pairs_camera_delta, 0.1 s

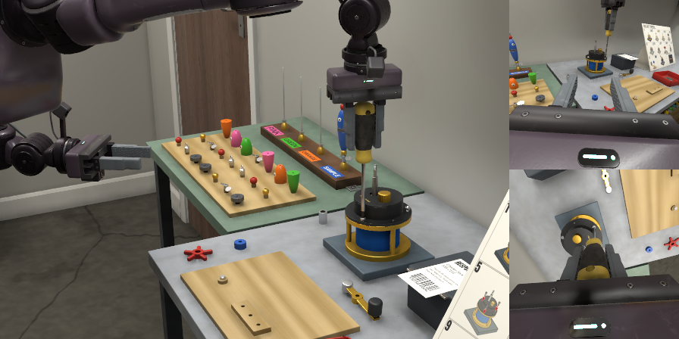R 177 -46 1376, 4 93 36, -99 9 -14, 33. L -209 -22 1540, 98 4 -20, -20 37 -91, 49. Base. Camera 693, -4 -93 -36

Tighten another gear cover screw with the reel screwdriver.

R: position x=+0 y=+4 z=+2 rotation rx=+1.6 ry=+26.8 rz=+10.6 grip=-33 | L: position x=+0 y=+0 z=+0 | base forward=+0 left=+0 turn_left=+0.0
